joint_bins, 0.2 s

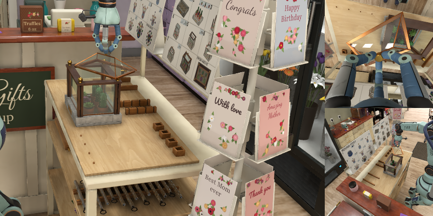R joints 19 5 92 2 75 -89, 417 -136 1166, 1 -1 -100, 35 94 -1, 14, tips 0 -15 146, 14 8 146, -12 7 146. Torso joints 266. Base. Camera 8 -1712 1617, 35 86 -38, 94 -35 7

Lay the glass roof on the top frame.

115 121 136 127 126 170 1 128 128 128 128 128 128 128 128 128 128 128 128 128
